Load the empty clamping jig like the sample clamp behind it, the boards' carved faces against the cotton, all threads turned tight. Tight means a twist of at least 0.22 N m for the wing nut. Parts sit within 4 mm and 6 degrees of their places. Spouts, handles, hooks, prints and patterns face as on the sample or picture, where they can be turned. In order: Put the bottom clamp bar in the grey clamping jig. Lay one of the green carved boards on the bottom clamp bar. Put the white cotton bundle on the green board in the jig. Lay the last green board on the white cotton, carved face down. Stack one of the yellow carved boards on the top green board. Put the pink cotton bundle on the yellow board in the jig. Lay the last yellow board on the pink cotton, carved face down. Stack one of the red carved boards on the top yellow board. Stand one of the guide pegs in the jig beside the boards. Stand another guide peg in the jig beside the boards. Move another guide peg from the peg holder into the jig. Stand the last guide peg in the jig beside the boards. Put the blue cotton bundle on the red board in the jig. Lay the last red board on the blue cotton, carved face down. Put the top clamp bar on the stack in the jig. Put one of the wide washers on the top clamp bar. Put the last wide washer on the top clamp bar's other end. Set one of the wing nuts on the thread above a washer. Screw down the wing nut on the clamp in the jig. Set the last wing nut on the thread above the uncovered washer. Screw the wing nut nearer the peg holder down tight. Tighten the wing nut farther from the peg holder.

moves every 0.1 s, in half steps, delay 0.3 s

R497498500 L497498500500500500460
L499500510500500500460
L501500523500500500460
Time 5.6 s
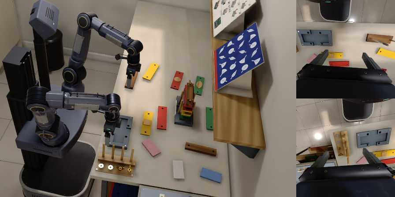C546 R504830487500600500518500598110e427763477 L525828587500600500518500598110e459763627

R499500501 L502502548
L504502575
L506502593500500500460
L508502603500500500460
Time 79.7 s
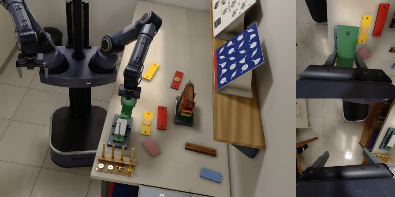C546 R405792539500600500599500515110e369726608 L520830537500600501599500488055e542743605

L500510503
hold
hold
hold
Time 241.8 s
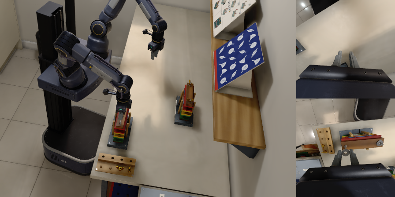C546 R515829516500600500512500599025e448734536 L559827641500600500560500580024e512731692

R497520500e504510487
R496516502
R497514503
R499514501
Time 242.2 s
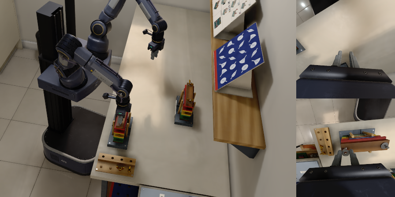C546 R515835516500600500511500599025e450736533 L559827641500600500560500580024e512731692

R500518500
R499520501
R499520501
R499510501
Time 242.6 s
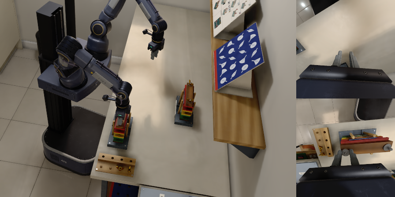C546 R515839516500600500511500599025e451737532 L559827641500600500560500580024e512731692

hold
hold
R499498501500500500511
hold
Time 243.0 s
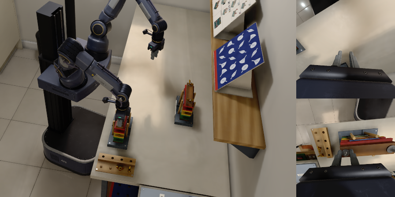C546 R515842516500600500511500599025e452738531 L559827641500600500560500580024e512731692

hold
hold
R499496501
R499482501
R497464500
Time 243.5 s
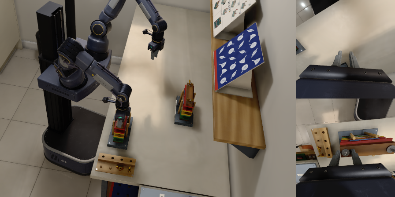C546 R515841516499600500511500599036e452738531 L559827641500600500560500580024e512731692

R497450500501502499500
R499448499501504499512
R501464487500514500500
R502486477500524500500
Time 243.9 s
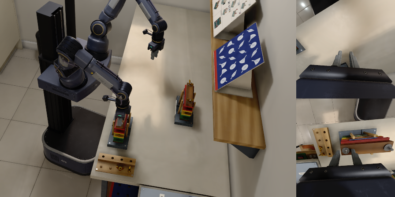C546 R515836516500600500512500599036e450736533 L559827641500600500560500580024e512731692

R503500467500532500500
R503504462500538500500
R503508462500540500500
R503512462500540500500
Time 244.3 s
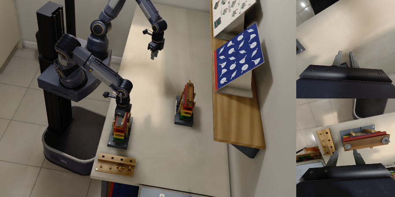C546 R516831512500600500526500596048e450736533 L559827641500600500560500580024e512731692

R503518462499540499500
R503524462499540499500
R503532462500540500500
R504538460500540500500
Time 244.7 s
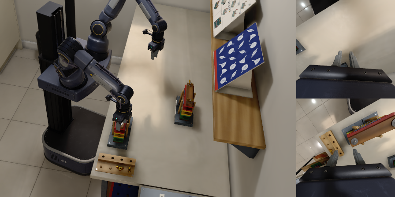C546 R517834503500600500553500585048e453738531 L559827641500600500560500580024e512731692

R504544460500540500500
R503544462500540500500
R503544462500540500500
R504542463499540499500
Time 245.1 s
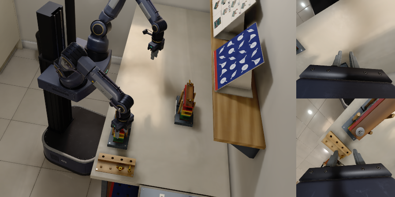C546 R518842495500600501575500566048e458743527 L559827641500600500560500580024e512731692

R503542462497540500500
R503542462499540501500
R504544460500540500500
R504544460499540499500e520542475
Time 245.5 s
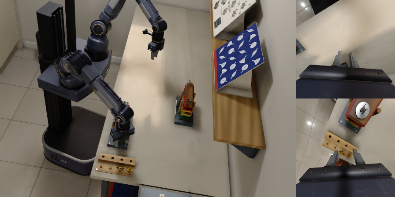C546 R519851487500600500591500542048e464749523 L559827641500600500560500580024e512731692

R503544462499540499500
R504542463499538499500
R503540465500536500500
R503540467500534500500
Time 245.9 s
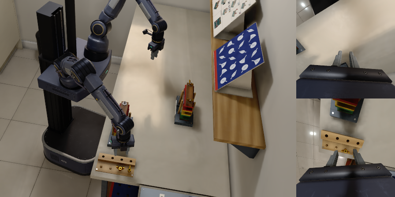C546 R520861478500600500599500514048e468758518 L559827641500600500560500580024e512731692

R501536479500524500500
R501530490499512499500
R500518497
hold
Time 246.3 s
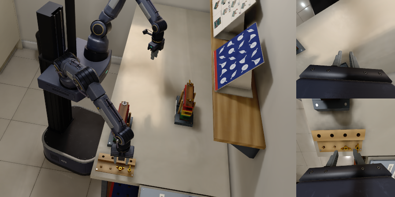C546 R521869472500600501600500491048e472766515 L559827641500600500560500580024e512731692

R499498501
hold
hold
hold
hold
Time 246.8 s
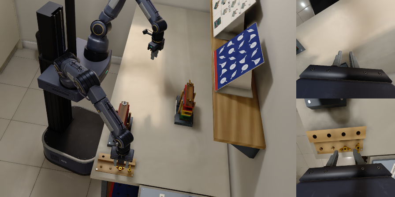C546 R521872471500600500599500490048e473767515 L559827641500600500560500580024e512731692

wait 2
R499510501
R499524501
R497532503500502500500
R497528503
R497516503
hold
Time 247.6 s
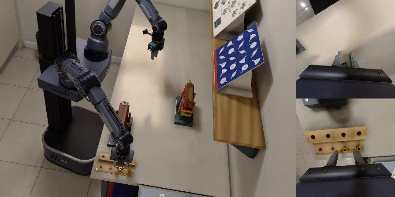C546 R521876471500600500599500489048e474770514 L559827641500600500560500580024e512731692

R499498501
R499498501500500500482
hold
R499498501
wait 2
